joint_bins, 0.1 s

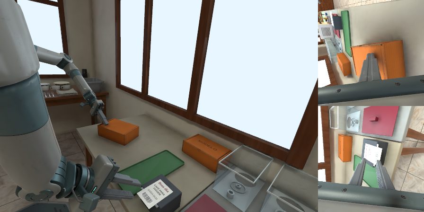R joints 15 105 -96 125 -66 -48 62, 301 -600 158, 78 -8 -62, -62 7 -78, 30. L joints 78 34 -128 99 18 9 141, 533 15 91, 7 -81 -58, -15 57 -81, 0. Torso joints 813. Base. Camera 72 -896 556, 70 64 -31, 69 -72 7

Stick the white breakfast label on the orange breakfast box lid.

118 128 135 128 128 125 130 60 128 128 128 128 128 128 128 0 128 128 128 128
